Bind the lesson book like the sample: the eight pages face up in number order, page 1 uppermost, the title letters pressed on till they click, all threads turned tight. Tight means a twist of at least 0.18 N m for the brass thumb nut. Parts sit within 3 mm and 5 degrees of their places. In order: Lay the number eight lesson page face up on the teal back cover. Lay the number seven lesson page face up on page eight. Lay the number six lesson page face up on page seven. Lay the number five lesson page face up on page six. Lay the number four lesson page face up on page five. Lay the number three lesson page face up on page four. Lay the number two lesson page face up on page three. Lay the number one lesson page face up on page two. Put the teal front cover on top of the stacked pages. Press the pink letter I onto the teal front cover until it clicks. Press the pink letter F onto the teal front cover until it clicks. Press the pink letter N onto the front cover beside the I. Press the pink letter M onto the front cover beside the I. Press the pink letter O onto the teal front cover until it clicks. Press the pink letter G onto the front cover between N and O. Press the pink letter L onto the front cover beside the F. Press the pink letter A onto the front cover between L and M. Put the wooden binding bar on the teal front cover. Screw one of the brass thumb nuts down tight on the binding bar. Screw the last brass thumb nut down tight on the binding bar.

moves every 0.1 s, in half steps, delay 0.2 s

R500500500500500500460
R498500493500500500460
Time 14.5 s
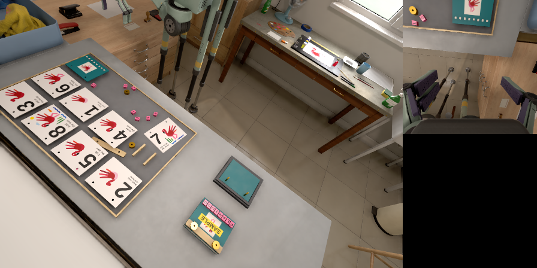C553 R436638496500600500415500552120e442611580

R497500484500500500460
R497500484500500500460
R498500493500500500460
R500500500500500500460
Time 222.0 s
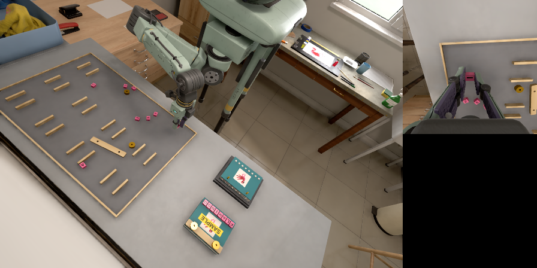C553 R526669373500600501437501422018e472614440

R606500453
R604500452e541506377
R604500452e552512378
R606500453e562506386
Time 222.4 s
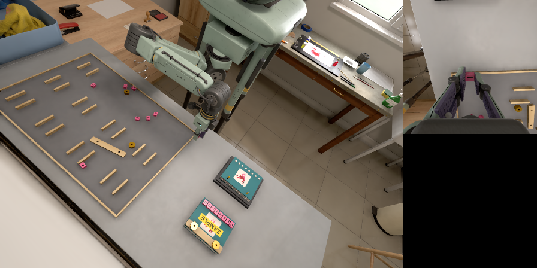C553 R551669361499600501438500422018e478614414

R606502453e571490400
R604500452498498499500e575502403
R604500452e579520403
R604500452e584518413
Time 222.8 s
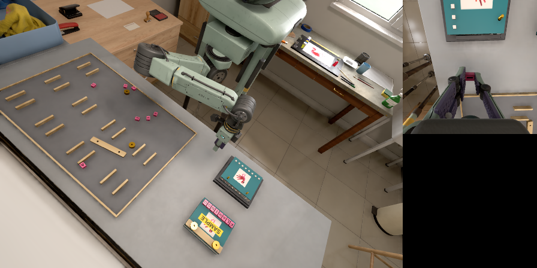C553 R570669352499600501438500422018e493614391

R606500453e592502426
R599502454498498499500e588494442
R571516468e563502461
R541528481e533508478
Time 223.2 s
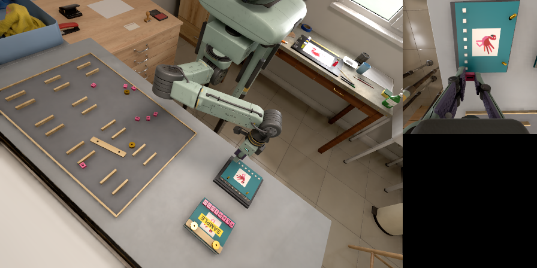C553 R592669342499600501438500421018e511616374

R514522490e510510491
hold
hold
R500500500
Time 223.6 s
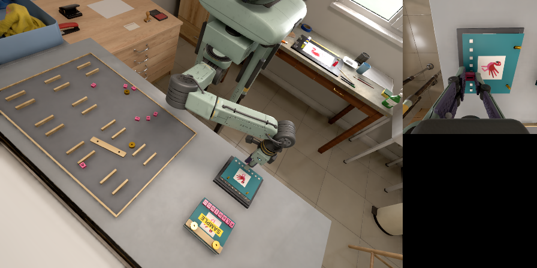C553 R600673338500600500439500421018e516617371

hold
hold
R499508497
R498516495501498498500
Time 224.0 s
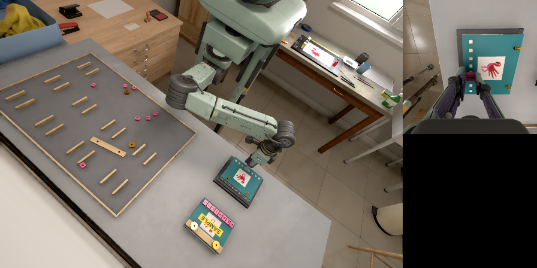C553 R600673338500600500439500421018e516617371

R499516496
R499510497
R500508500
R500514500
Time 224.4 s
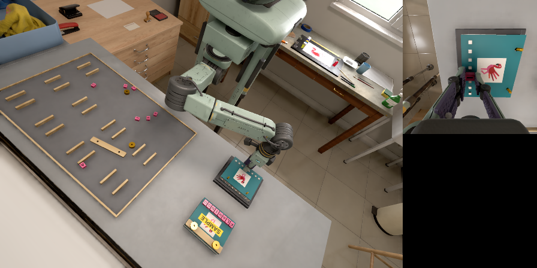C553 R600676338501600501440501420018e515619370

R500524500
R500534500
R498536499
hold
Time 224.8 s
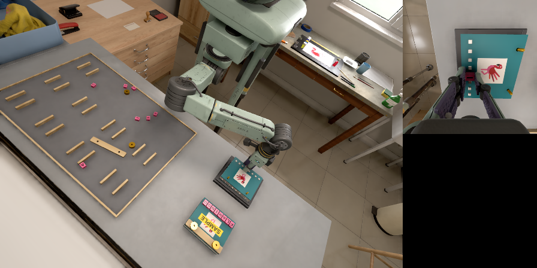C553 R600676338501600500439500420018e515620370

hold
R498518499504500501512e500500500
R500502500
R500498500
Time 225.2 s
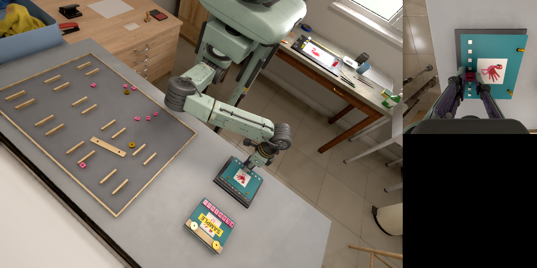C553 R600676338501600500439500420018e515620370

R497494501
R490474505500498500500
R478456509500492500500
R448460522500474500500
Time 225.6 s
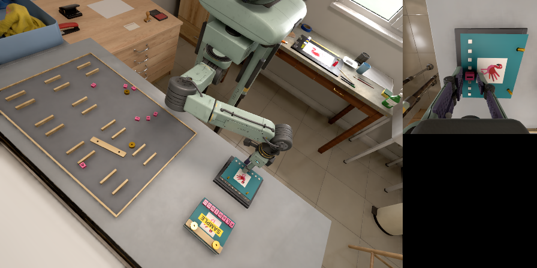C553 R599674338500600501440501420031e515619371

R418480535500458500503e425506545
R399494541501448498500e407518558
R394500543500446500504e407528565
R395502544500446500500e412536569
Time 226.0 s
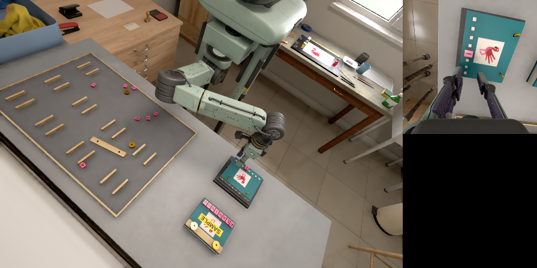C553 R584669344501600500463501407033e501619380

R394504543500444500500e415534578
R394502543502446501500e424512590
R393504545502444501504e429508600
R393504545502444501500e438496610
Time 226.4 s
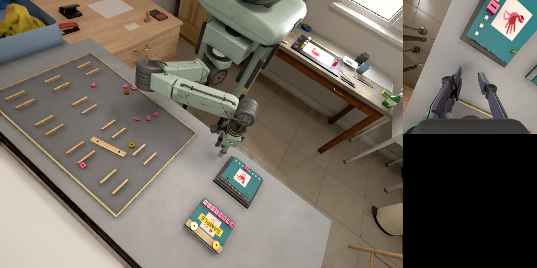C553 R560669355501600500506500400037e484625396

R394504543502444501500e445498614
R396502542499446502500e456492618
R395502544500446500500e464498621
R393502545500446500500e473498624
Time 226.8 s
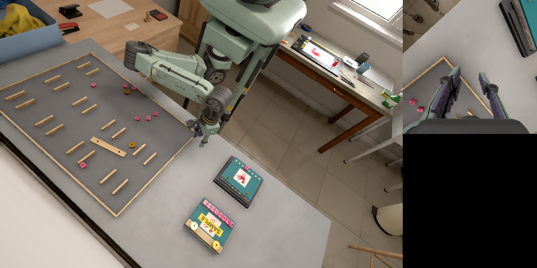C553 R540670363501600500540500408040e472625421

R393502545502444501500e480508618
R394502543502444501500e490506613
R394502541500446500500e501496611
R396502542499446502500e507494606
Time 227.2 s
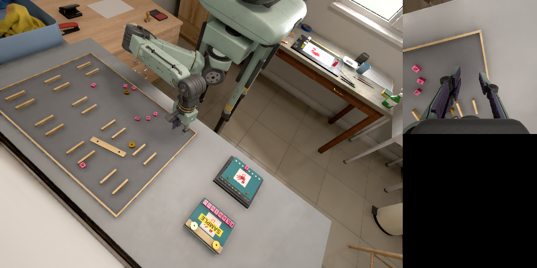C553 R518670373501600501572500431040e468626446

R395502544499444502500e514492598
R394504543500444500500e512510585
R394502543500444500500e509530569
R398506542500446500500e506546555
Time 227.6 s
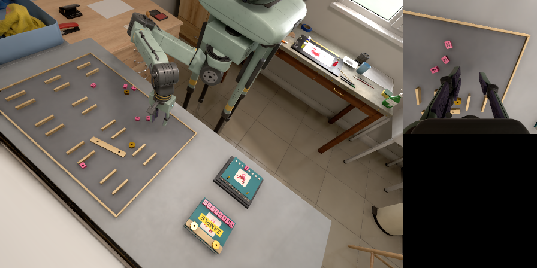C553 R496671382501600500593499464040e470626467

R408512538499452502500e506544542
R441528524501468503500e503536529
R476542508501484503500e500530513
R494534500e499518504
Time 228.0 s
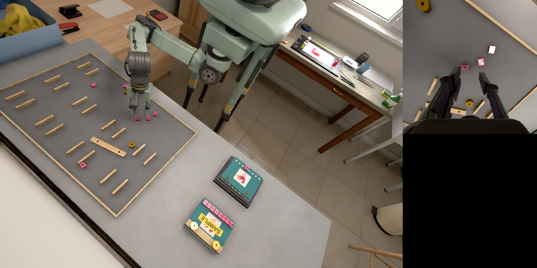C553 R478673390501600500600499495040e472635477

hold
hold
hold
hold
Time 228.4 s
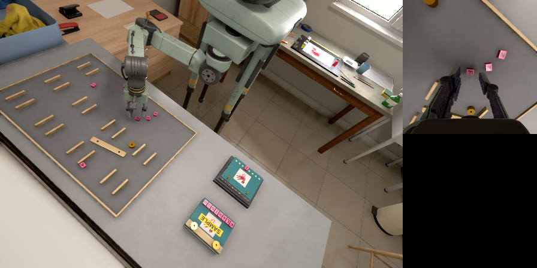C553 R477678390500600501600500498040e472638477

R501518498500510500493
R503534497499516502490
R503540497499514502500
R501532498
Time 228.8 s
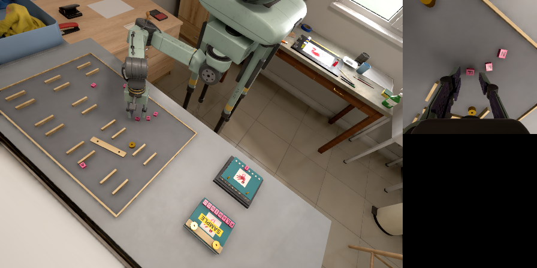C553 R477681389500600501600500492036e471639477

R500520500
hold
hold
R500500500500500500471
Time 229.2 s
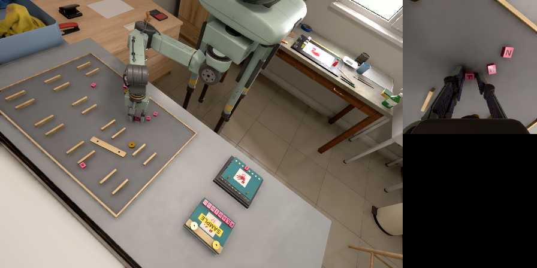C553 R477686389499600500599501489030e471642478

hold
hold
hold
hold
hold
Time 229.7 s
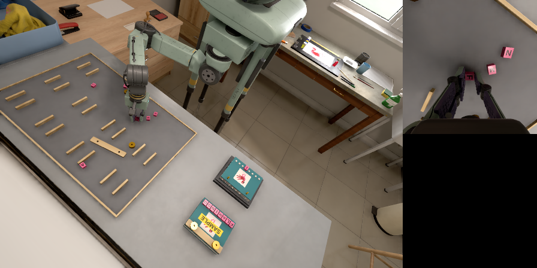C553 R477686389499600501599501489019e471642478

hold
hold
R500472500e501482498
R505444498500502500500e500466494
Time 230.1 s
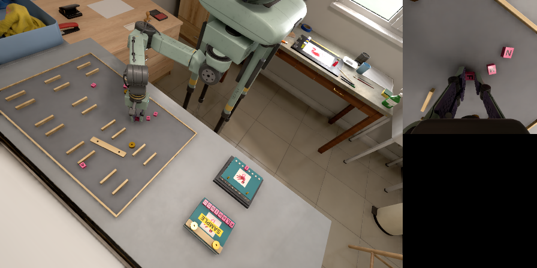C553 R477686389499600501599501489018e471642478

R520424490500508500500e500448483
R540424482500516500500e504426478
R568448471500528500500e508410471
R591476460500540500500e506420453
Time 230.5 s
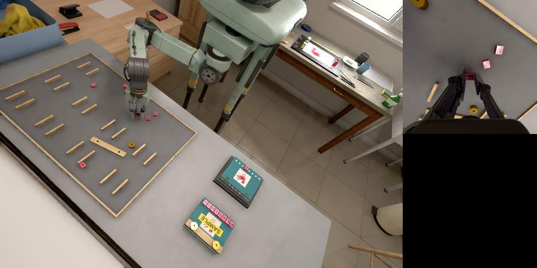C553 R480674388499600500599501485018e472631475

R601498453500546500500
R603502454499546497500
R605502454499546497500
R603500454498546499500
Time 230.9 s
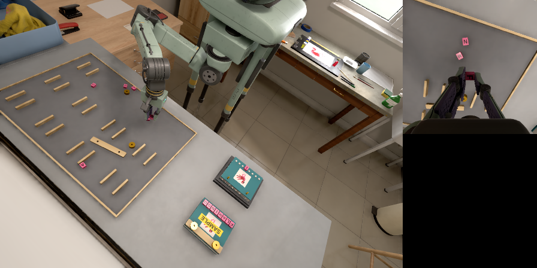C553 R499669379499600501591502458018e472618463

R603502454498546499500e497492399
R603502456498546499500e500504392
R603502454499546497500e507506386
R606500453500548500500e516500383
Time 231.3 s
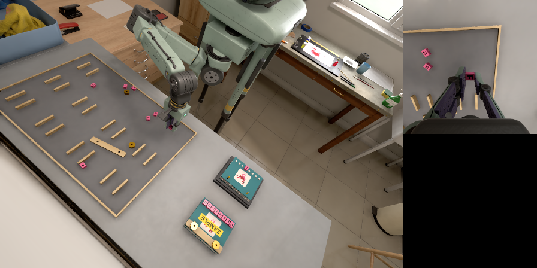C553 R520669370499600500572501431018e472614443

R603500454500548500500e524508379
R601500455498546499500e534504387
R603500454499548497500e543506386
R603500454498548499500e553500392
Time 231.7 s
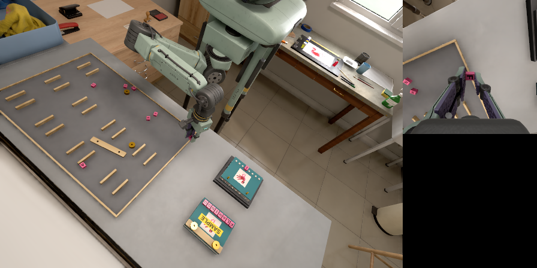C553 R542669360499600501546501411018e477614417

R603500454498546499500e559510394
R603500456498546499500e568500403
R605500454498548499500e574504405
R601500453498546499500e577506413
